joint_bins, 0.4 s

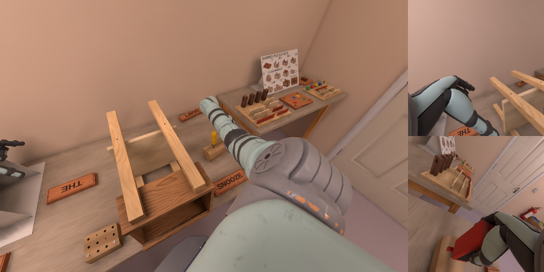R joints 32 37 19 42 20 -113 145, 389 -658 903, 5 -10 -99, -70 -71 4, 34, tips -3 17 102, 20 61 105, 6 67 106. L joints 64 50 -50 96 90 -53 63, 548 46 1188, -6 -60 -79, -95 29 -15, 60, tips 13 10 103, 13 -88 104, 5 -36 62. Torso joints 378. Base. Head -50 45. Camera 57 -64 1511, 44 -54 -72, -76 -65 2

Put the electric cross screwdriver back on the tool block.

129 128 127 126 128 130 128 120 123 112 131 129 138 130 129 137 130 128 128 128 128 128 128 128 190 128 128 128 128 128 128 128 128 128 128 128 128 128 128 128
